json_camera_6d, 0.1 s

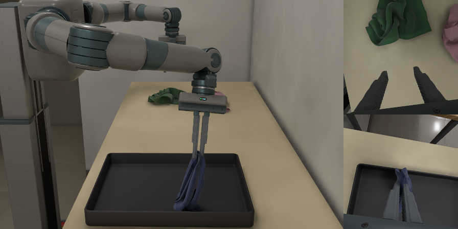R 72 110 1125, -9 99 -5, -100 -9 2, 7. L 2 -219 2006, 0 94 33, 100 -2 5, 60. Base. Camera 653, -1 -95 -33
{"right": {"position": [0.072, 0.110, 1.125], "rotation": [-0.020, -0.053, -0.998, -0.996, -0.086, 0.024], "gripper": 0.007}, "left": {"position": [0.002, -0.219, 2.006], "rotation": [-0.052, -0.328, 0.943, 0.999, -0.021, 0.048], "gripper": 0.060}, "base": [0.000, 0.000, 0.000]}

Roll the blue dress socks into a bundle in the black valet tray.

{"right": {"position": [0.112, 0.144, 1.135], "rotation": [-0.002, -0.045, -0.999, -0.984, -0.176, 0.010], "gripper": 0.005}, "left": {"position": [0.002, -0.219, 2.006], "rotation": [-0.052, -0.328, 0.943, 0.999, -0.019, 0.049], "gripper": 0.060}, "base": [0.000, 0.000, 0.000]}
